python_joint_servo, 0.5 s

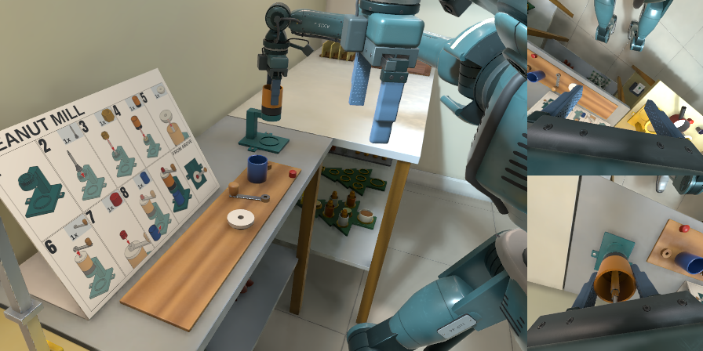R joints 77 81 -72 76 -93 94 165, 415 -582 149, 1 0 -100, -17 99 0, 55. L joints 122 16 -84 103 -56 96 -89, 318 -3 340, 0 0 -100, -1 100 0, 110. Torso joints 347. Base. Camera 460 464 523, -3 -86 -52, -100 0 5
right.servo_j([1.351, 1.414, -1.261, 1.320, -1.626, 1.641, 2.873])
right.gripper.move(0.055)
left.servo_j([2.136, 0.276, -1.474, 1.802, -0.981, 1.675, -1.548])
left.gripper.move(0.110)
torso.move(0.347)
base.move(0.000, 0.000, 0.000)

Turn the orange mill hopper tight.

right.servo_j([1.348, 1.399, -1.252, 1.307, -1.639, 1.660, 2.497])
right.gripper.move(0.066)
left.servo_j([2.136, 0.276, -1.473, 1.803, -0.981, 1.674, -1.547])
